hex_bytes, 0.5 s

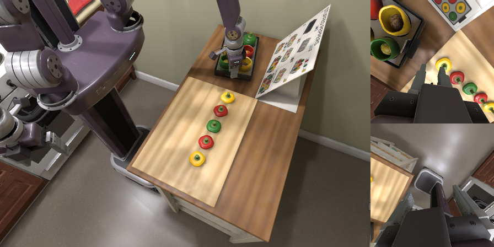R -417 530 217, 0 100 -1, -97 0 -26, 94. L 172 711 668, 11 99 2, 10 1 -100, 30. Base. Camera 846, -5 86 50, 100 6 0

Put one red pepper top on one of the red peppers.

806805803800800800000536CE59107F97818DEAD7800800800
